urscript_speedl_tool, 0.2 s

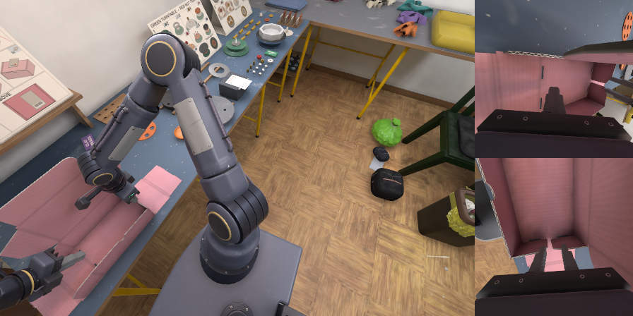R -365 649 267, -11 99 7, -84 -13 52, 30. L -479 679 86, 24 80 55, 42 -59 69, 0. Base. Head -66 57. Camera 729, 0 84 55, 100 0 0

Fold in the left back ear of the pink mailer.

speedl(in_tool([0.000, 0.000, 0.000, 0.00, 0.00, 0.00]), a=5) # right
rq_move(178) # right
speedl(in_tool([0.060, -0.174, -0.158, -0.44, 0.29, -0.05]), a=5) # left
rq_move(255) # left
set_base([0.000, 0.000, 0.00])
set_head([0.00, 0.00])
